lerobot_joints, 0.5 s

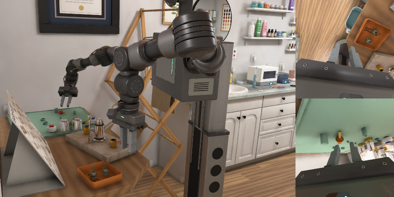R joints 74 56 -107 33 -55 67 13, 539 -566 62, 28 69 -67, -92 39 0, 28. L joints 118 53 -128 128 -69 4 6, 409 359 160, 0 0 -100, 43 -90 0, 28. Torso joints 784. Base. Camera 663 1221 550, -34 -91 -24, -94 34 3
{"right_j1.pos": 74.0, "right_j2.pos": 56.3, "right_j3.pos": -107.0, "right_j4.pos": 33.1, "right_j5.pos": -55.0, "right_j6.pos": 67.2, "right_j7.pos": 12.8, "right_grip.pos": 26, "left_j1.pos": 118.2, "left_j2.pos": 53.1, "left_j3.pos": -127.8, "left_j4.pos": 128.4, "left_j5.pos": -68.6, "left_j6.pos": 4.3, "left_j7.pos": 5.8, "left_grip.pos": 25, "t1.pos": 783.7, "forward.pos": 0.0, "left.pos": 0.0, "turn_left.pos": 0.0}

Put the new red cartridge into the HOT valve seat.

{"right_j1.pos": 48.4, "right_j2.pos": 65.5, "right_j3.pos": -58.8, "right_j4.pos": 52.4, "right_j5.pos": -54.8, "right_j6.pos": 36.4, "right_j7.pos": 26.0, "right_grip.pos": 26, "left_j1.pos": 118.2, "left_j2.pos": 53.1, "left_j3.pos": -127.8, "left_j4.pos": 128.3, "left_j5.pos": -68.5, "left_j6.pos": 4.3, "left_j7.pos": 5.8, "left_grip.pos": 26, "t1.pos": 783.8, "forward.pos": 0.0, "left.pos": 0.0, "turn_left.pos": 0.0}
